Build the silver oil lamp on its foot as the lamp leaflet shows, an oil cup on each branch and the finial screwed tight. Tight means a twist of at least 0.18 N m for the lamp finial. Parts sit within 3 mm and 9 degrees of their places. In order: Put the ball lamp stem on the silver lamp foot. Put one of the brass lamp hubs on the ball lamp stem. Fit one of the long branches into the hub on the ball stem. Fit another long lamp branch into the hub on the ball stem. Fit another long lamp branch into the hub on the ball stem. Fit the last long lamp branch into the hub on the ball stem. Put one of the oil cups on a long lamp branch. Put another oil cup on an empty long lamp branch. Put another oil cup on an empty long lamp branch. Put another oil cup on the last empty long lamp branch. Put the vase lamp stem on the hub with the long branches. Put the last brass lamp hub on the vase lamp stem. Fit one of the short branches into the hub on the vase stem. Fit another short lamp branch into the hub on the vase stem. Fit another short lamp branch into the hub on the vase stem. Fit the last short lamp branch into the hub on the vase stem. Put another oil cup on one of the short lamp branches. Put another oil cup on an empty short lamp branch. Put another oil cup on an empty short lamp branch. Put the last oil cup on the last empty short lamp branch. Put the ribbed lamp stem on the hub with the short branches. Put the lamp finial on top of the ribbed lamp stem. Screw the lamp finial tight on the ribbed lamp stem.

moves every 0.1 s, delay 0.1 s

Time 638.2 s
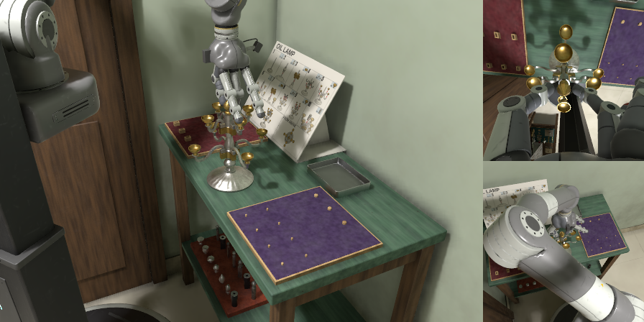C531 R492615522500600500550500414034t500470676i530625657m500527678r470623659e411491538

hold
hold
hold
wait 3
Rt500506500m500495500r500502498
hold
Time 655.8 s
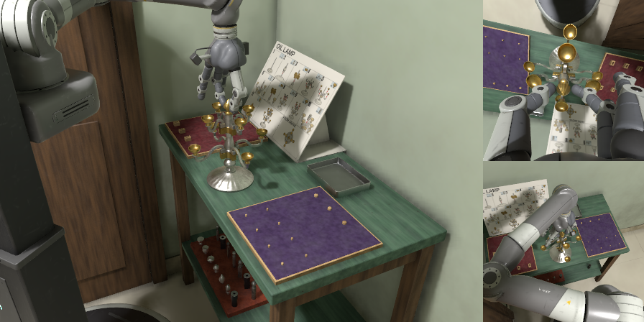C531 R491615521502600500445501584031t500472676i530599675m500526678r470596676e400547561

Ri500520487r500517491
Ri500518487r500516490
Rr500515489
Ri500509492r500511491
Ri500509492r500507494
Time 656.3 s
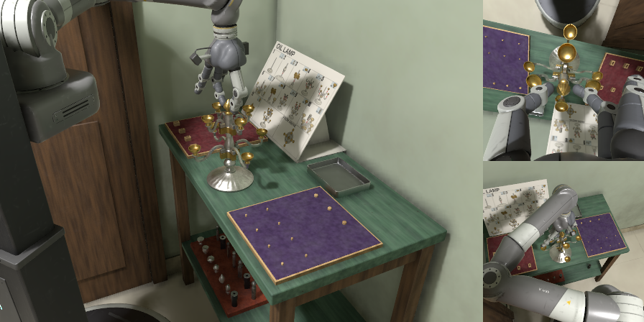C531 R491615520502600500445501584034t500470676i530618663m500528678r470621660e400547561

Rr500503497
Ri500505496r500502498
Ri500504496
Ri500502498
hold
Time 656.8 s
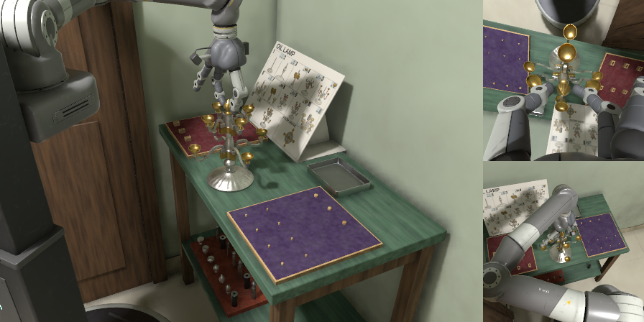C531 R491615521502600500445501584034t500470676i530624657m500528678r470624657e400547561

hold
R500500499500495500500
R500500499500483500500
R500500500500474500500
R500499500500471500500
R500499500499470500500
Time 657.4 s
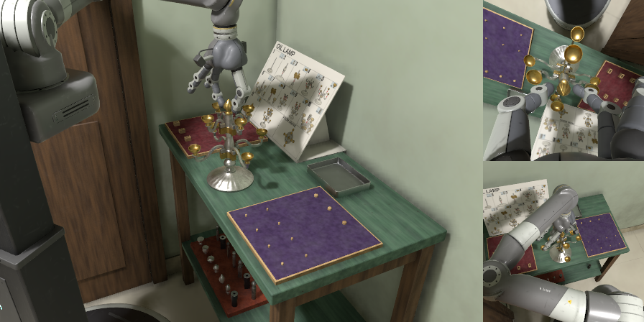C531 R492615520502600500428501569034t500470676i530625657m500528678r470624657e400543561

R500500500499470500500
R500500500500470500500
R499500500500471500500
R499500500500471499500
R500499500500470499500
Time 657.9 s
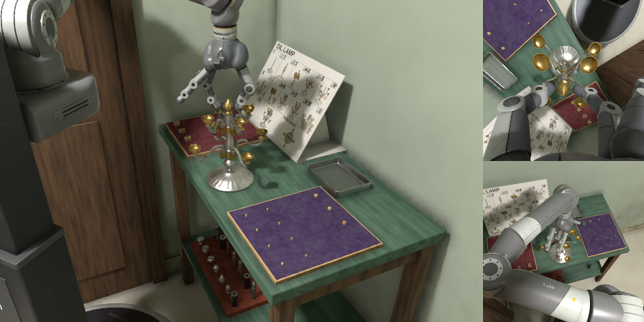C531 R492615520501600501401501512034t500470676i530625657m500528678r470624657e400529559

R500499500499470500500
R501500499499471500500
R500500500500471500500
R500499500500470500500
R500500500500470500500
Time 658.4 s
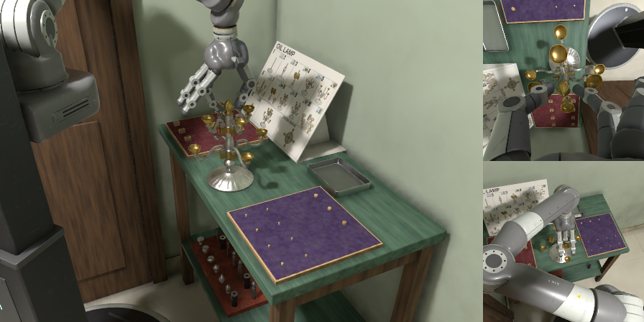C531 R492615521501600501408502461034t500470676i530625657m500528678r470624657e402520556

R500500500500470500500
R500500500499471499500
R500499500499471499500
R499500501500470500500
R500500500500470500500
